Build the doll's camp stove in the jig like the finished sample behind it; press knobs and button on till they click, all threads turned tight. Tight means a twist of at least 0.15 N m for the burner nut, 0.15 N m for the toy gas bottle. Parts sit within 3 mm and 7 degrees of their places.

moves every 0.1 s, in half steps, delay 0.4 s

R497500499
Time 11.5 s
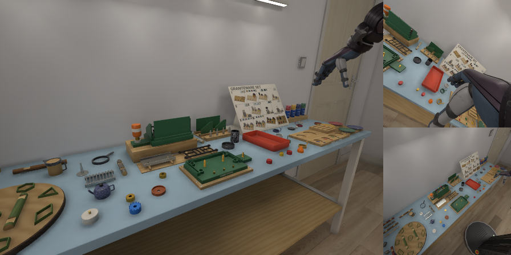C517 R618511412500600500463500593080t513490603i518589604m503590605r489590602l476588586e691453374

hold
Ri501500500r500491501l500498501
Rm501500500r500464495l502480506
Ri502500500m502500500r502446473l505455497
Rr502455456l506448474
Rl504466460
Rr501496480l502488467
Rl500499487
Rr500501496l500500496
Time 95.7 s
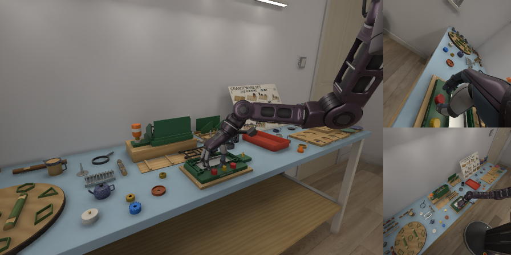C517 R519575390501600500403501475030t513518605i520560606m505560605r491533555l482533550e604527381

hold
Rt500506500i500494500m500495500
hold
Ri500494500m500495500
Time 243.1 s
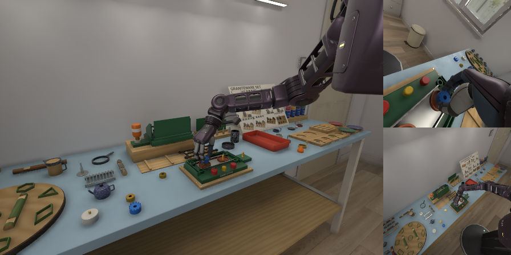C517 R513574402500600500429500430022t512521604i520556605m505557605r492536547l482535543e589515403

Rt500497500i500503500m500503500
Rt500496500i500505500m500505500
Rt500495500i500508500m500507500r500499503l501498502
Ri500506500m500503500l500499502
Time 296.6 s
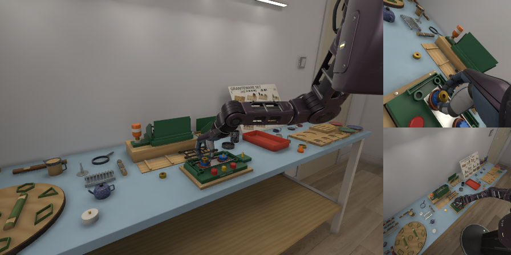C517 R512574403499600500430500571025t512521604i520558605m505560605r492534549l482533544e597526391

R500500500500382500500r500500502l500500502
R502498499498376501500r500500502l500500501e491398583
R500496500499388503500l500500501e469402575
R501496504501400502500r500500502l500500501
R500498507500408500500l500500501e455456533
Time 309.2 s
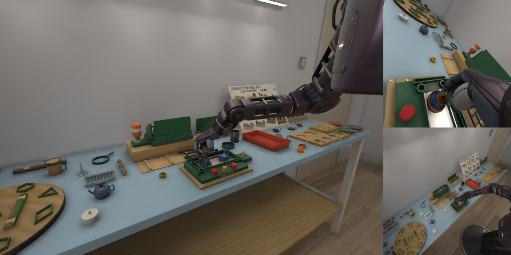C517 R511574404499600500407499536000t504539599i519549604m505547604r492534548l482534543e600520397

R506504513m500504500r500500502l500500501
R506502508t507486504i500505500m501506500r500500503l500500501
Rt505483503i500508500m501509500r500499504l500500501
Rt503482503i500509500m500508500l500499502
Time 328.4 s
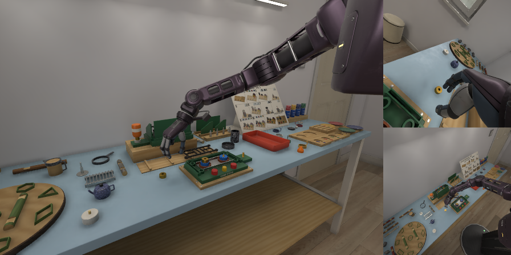C517 R480569400501600499421500439036t512515604i520564606m506564605r492534555l482533549e557501408

hold
hold
hold
hold
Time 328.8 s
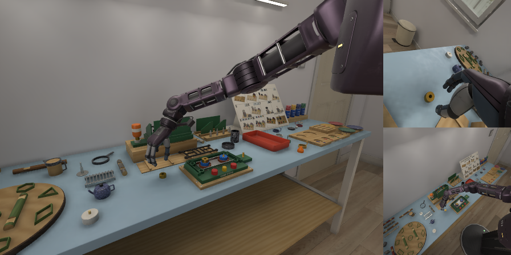C517 R472574398500600499429499430036t512515604i520564606m506564605r492534555l482533549e546504401

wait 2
R504504495
R508512490
R512524482
R513530479
R510534483
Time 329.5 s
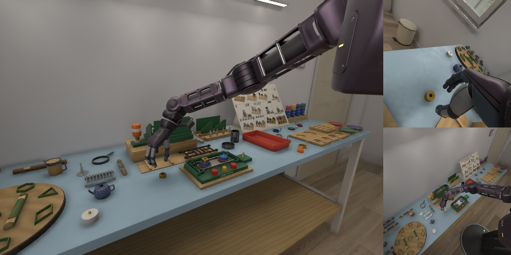C517 R472575398500600500429500430036t512515604i520564606m506564605r492534555l482533549e545505400

R507534488
R504528492
R502518496
R501510497
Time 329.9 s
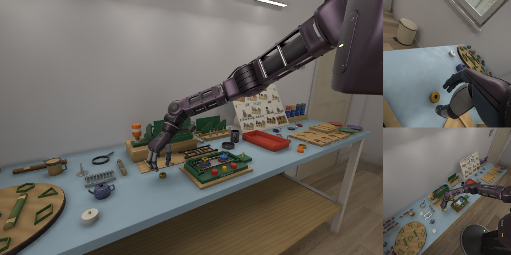C517 R474579396500600500429500430036t512515604i520564606m506564605r492534555l482533549e546507399

hold
hold
Rt500505500i500493500m500495500l501499501
hold
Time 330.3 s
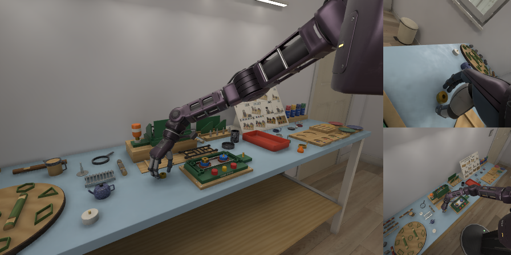C517 R475585395500600500429500430036t512515604i520564606m506564605r492534555l482533549e545510396

Rt500505500i500493500m500495500
Rt500504500i500493500m500494500
Rt500504500i500493500m500494500
Rt500504500i500493499m500494500
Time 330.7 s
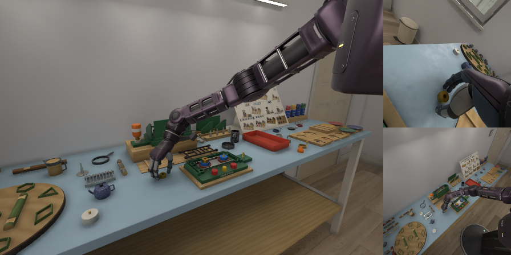C517 R475585395500600500429500430034t512516604i520563606m506563605r492534555l482533549e545510396

Rt500499500i500498499m500494500
Rt500501500i499497499m500498500
Rt501511497i499493498m499497498r500500499l500500499
Rt502520494i498490497m499494496r500500497l500500498
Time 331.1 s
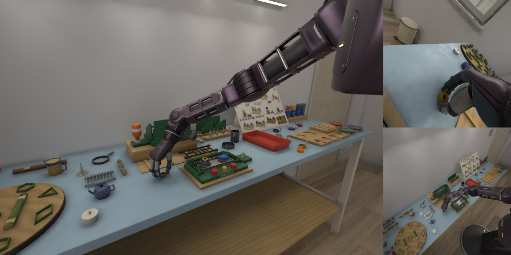C517 R475585395500600500429500430021t512521605i520554606m506555606r492534555l482533550e545510396

hold
Ri498490497l501500498
Rm500493497r500500498l501500498
Ri498489496r500500498
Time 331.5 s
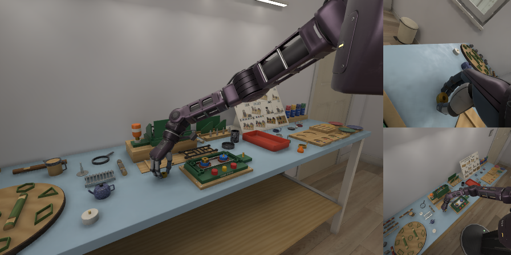C517 R475585395500600500429500430018t512521605i520552606m505552605r492534555l482533550e545510396

Rt503518495i498488496r500500498l500500498
Rr500500498l500500498
Rt503519494m500492497r500500498
R501498497r500500498l500501498e502508496
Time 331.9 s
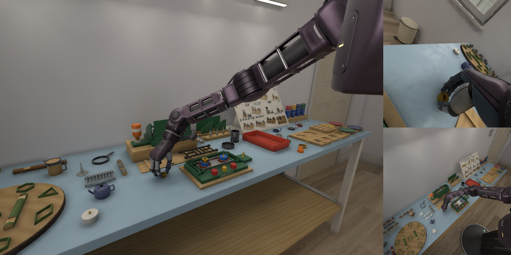C517 R475585395500600500429500430016t512523604i520552606m505552605r492534552l483533547e545510396

Rt503520494i497488496r500501498e506516491
Re507522486
Ri497487495l500501499e506524484
Re505524482
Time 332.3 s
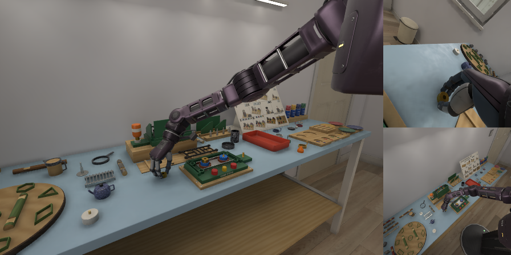C517 R475585395500600500429500430016t512523604i521551606m505552605r492534550l482533545e545511396

Rt503521493m499491496r499501499
Rt503522492l500501499
hold
Ri497486495m500491496r500501499
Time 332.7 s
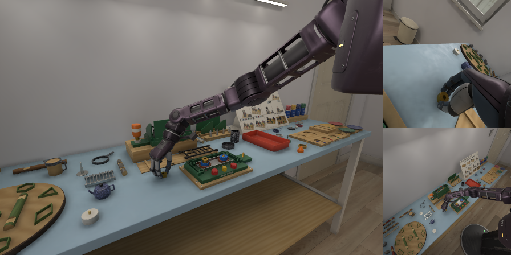C517 R475585395500600500429500430016t512523604i520552606m505552605r492535548l482534544e546514394

hold
hold
R501492497e504504499
R501480497
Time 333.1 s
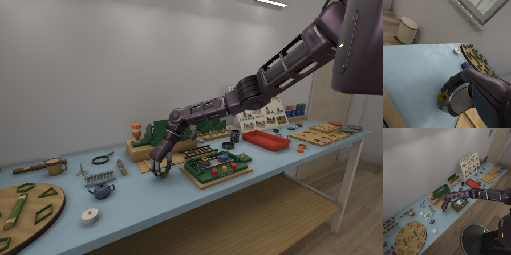C517 R475585395500600500429500430016t512523604i521551606m504552605r491536547l482535543e547516392

R501458497
R503438501
R510426500500498500500
R523428506
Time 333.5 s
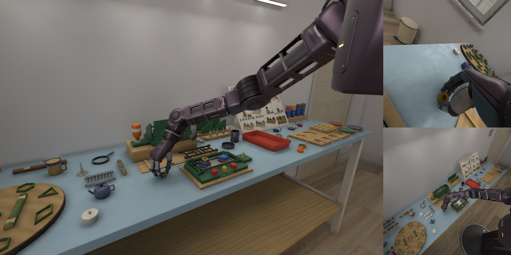C517 R475584395500600500429500430016t512523604i520552606m505552605r492536547l482535542e548516392

R551444514500492500500
R580466525500490500500
R605486530499486498500
R616496535499484498500
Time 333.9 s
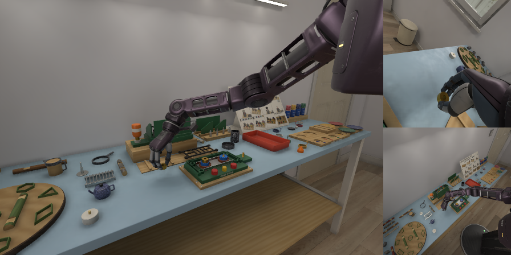C517 R475575395500600500429500430016t512523604i520552606m505552605r492536547l482535542e552514397

R620500537500482500500
R620502537500482500500
R620502537500484500500
R616504535499484498500
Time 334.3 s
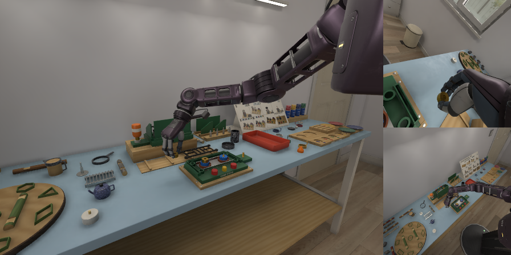C517 R488567399500600500433500426016t512523604i520552606m505552605r492536547l482535542e565512404

R610508534499484498500
R595512530499486498500e558472507
R567516520500490500500
R538516510
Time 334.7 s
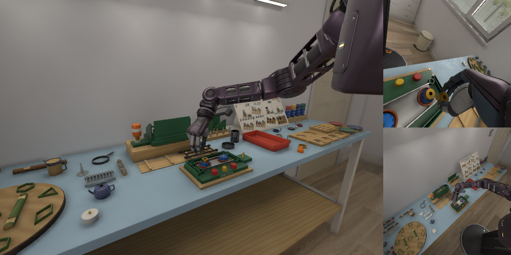C517 R513568408500600500443500418016t512523604i520552606m505552605r492536547l482535542e587507408

R514512503
hold
hold
hold
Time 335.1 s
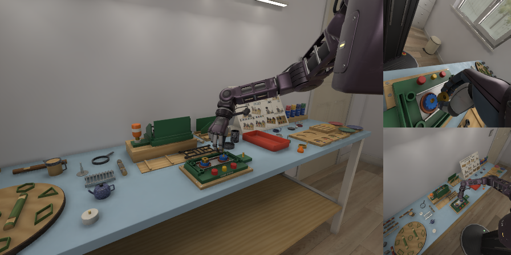C517 R529570413500600500449500414016t512523604i520552606m505552605r492536547l482535542e595504409

hold
hold
hold
R499500496
R500502493
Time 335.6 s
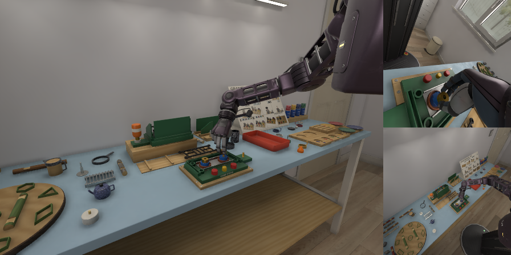C517 R531571413500600500450500414016t512523604i520552606m505552605r492536547l482535542e595504409

R502506492
R500508493
R499510496
R499510496
R501506497
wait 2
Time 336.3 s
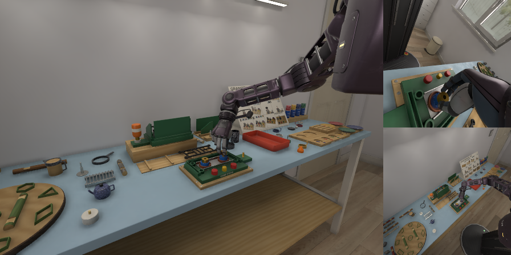C517 R531573412500600500450500414016t512523604i520552606m505552605r492536547l482535542e595505409

R499502498502546499500
R499502498502590499500
R500500500500612500500
R500500500500604500500
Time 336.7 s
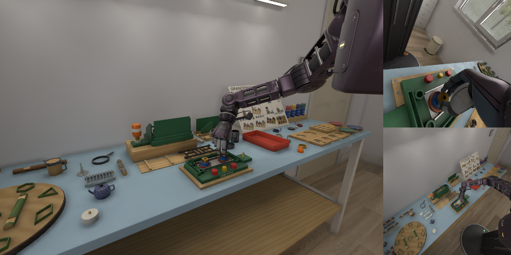C517 R531574412500600500450500414016t512523604i520551606m505552605r492536547l482535542e595505408

R500502500500596500500
R499502498500588500500
R501502497498582501500
R499502496498580501500
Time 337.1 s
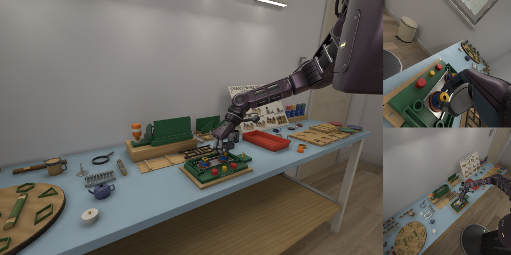C517 R530574412500600500413501450016t511523604i520552606m505552605r492536547l482535542e604502408

R498502497500592500500e529564451
R498502497500610500500
R500500500501624502500
R500500500501630502500t505519495i498488496m500492497
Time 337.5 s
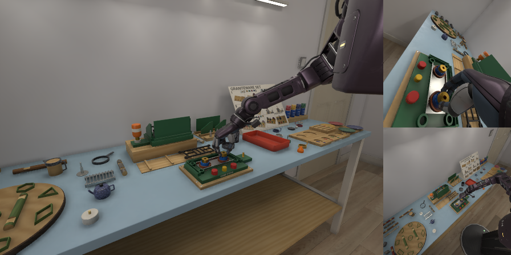C517 R530574412501600500400501503016t510523604i520551606m505552605r492536547l482535542e611498407

R500500500500596500500t502508499i499495499m500496499
R501500497502552499500t500499500i500501500m500501500
Rt500497500i500503500m500503500
Rt501495499i500505499m500504499
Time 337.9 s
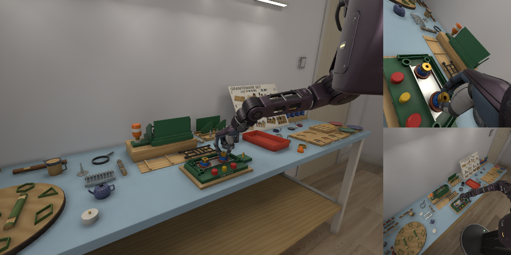C517 R530574413500600500432500573016t509523604i520551606m505552605r492536547l482535542e613518392

R499500498500500500500t502494500i500509499m500506500r500499503l500499503
Rt503498500i499508499
Ri500504500r500498506l501498505
R499500498500496500500r500500504l500499502
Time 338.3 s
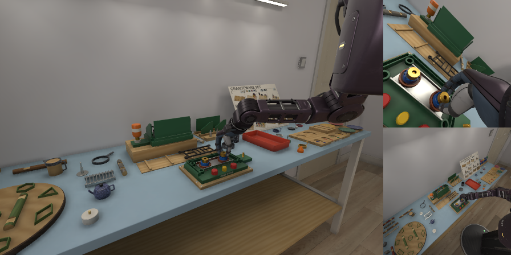C517 R530574413500600500450500587022t509520604i520554606m505555605r492536547l482535542e610525387

R500500500500462500500t501501500i500499500r500500503
R500500500500416500500r500500502l500500501
R502500499500384500500
R502500496500372500500r500500502
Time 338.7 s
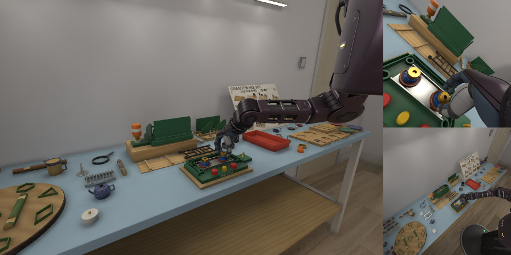C517 R530574413500600500450500587030t511518604i520561605m505560605r492534551l482533546e610525387

R502496499498386501500l500500501
R501494502498406501500r500500501l500500501
R501496504500422500500r500499501l500500501
R501498502500424500500l501500501
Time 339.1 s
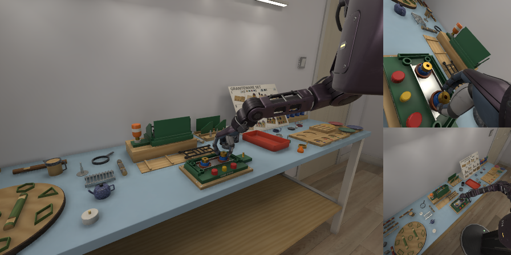C517 R530574412501600500413501550029t512518604i520560605m505560605r492534554l482533548e614513395

R500498500500420500500
R498498497498414501500l501500501
R497498495499404503500t501504501i500496500m500495500l500500501e450528505
R497498495499388503500
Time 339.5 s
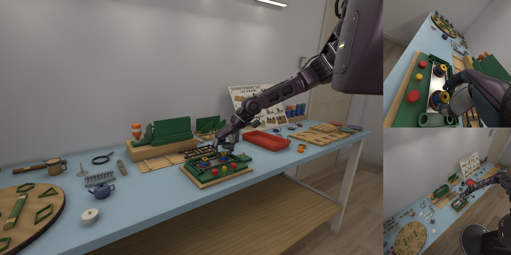C517 R531574413501600500400501491029t512518604i520560605m505560605r492534555l482533549e611497407

R498496497498398501500i500496500m500495500
R496498498500434500500t500505500i500496500m500496500
Rt500506499i500498500m500497499
Rt501514496i499495499m500494498r500500498l500500498
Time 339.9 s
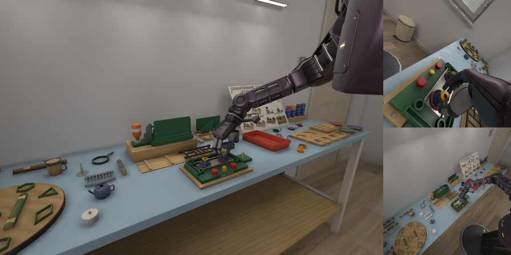C517 R531574413500600500421500439026t512520604i520559605m505558606r492534556l482533550e604500409

R501500497500520500500t501520493i499492497m500492496
R501500497500564500500m500491496r500500497l501500498
R501500497500598500500t501520493i499491497m500489496l501501498
R501498497500608500500r500500498
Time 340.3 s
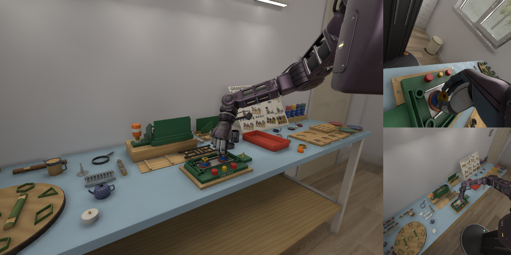C517 R530574413500600500450500414019t513523605i520555605m505554605r492534555l482533550e594504409

R502500499500600500500t502521493i498491498m499489496r500500498l500500498
R499500498500588500500t503522492m499488495r500500498l500500498
R499500496500580500500i498490497r500500498
R497500495498576501500t503521493r500500498l500500498e530516480
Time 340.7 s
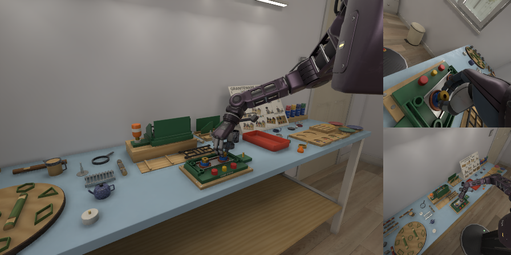C517 R531574413500600500419500441017t512524604i520554604m505554605r492534553l482534547e601501409

R497500495498576501500
R498500497500592500500t504519494i499492498m500490496r500501498l500501498e534576443
R499500498502610499500t504517495i499494498m500492497
R500500500502626499500t504516495i499495498
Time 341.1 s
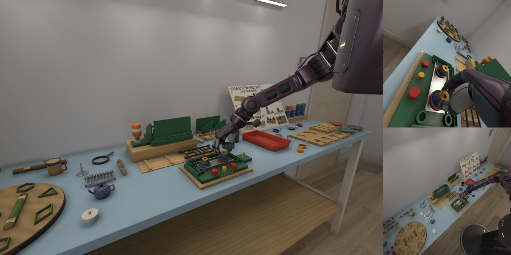C517 R531574413501600500400501494016t512525604i520554605m505554605r492534550l482534545e609496409

R502500499500626500500t503512497i499496499m500494498e473612417
R502500499500592500500t501505499i500498500m500498499
R500500500502546499500t499499500i500500501m500501500
R500500500502514499500t499497500i500502500m500502500
